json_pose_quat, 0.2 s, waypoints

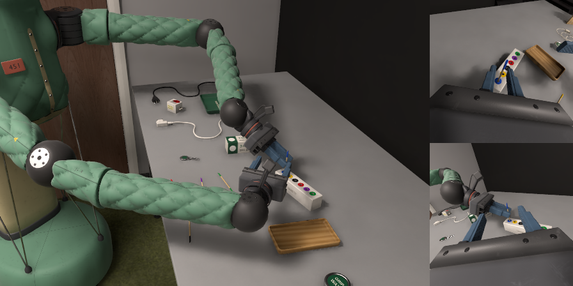R 1037 104 138, -19 98 0, 98 19 0, 70. L 1024 220 83, 86 -1 -50, -1 -100 0, 24. Camera 1380 -690 702, -48 72 -51, 83 56 0
{"right": {"position": [1.037, 0.104, 0.138], "rotation": [0.546, -0.450, -0.547, -0.447], "gripper": 0.070}, "left": {"position": [1.024, 0.220, 0.083], "rotation": [0.002, 0.867, -0.002, 0.499], "gripper": 0.024}}

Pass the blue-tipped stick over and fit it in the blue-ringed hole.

{"left": {"position": [1.012, 0.220, 0.094], "gripper": 0.036}}
